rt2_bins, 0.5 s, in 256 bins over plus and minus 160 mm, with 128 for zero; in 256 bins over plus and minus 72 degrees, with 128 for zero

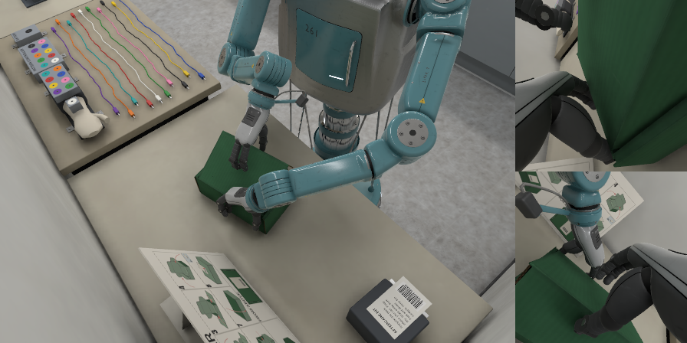R 474 27 957, 12 1 -99, 99 8 12, 66, tips 15 1 124, 21 80 125, 4 83 125. L 580 74 851, 17 2 -99, -12 99 0, 73, tips 14 -3 125, 19 -91 125, 4 -92 126. Base. Camera 864 461 1700, -40 -43 -81, -65 75 -8

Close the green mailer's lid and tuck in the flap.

0 135 129 127 128 128 128 113 128 128 128 128 128 128 128 128 128 128 128 128 128 128 128 62 129 127 128 128 128 128 128 128 128 128 128 128
